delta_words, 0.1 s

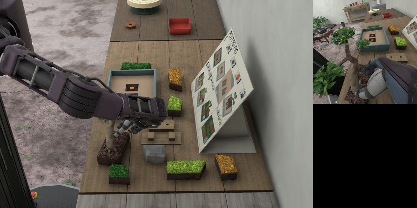R -139 847 1003, -74 67 -9, 18 33 93, 46, tips 12 10 105, 20 68 105, 5 68 105, -8 34 55, -18 33 50. Base. Camera 957, -1 59 80, 100 2 0

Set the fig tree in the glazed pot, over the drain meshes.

R left 12 down 10 near 3 tipaway 0 close 1t500500500m500500500r500500500l500500499 B500500500
